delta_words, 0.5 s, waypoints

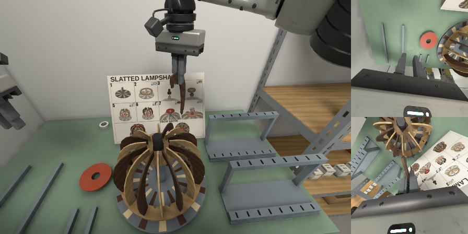R 9 168 385, -1 100 0, -91 -1 42, 4. L -406 235 271, 0 100 0, 100 0 -6, 18. Base. Head 2 38. Camera 506, 0 62 78, 100 0 0

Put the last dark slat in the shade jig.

R left 86 down 25 near 33 ccw 45 close 4 L right 0
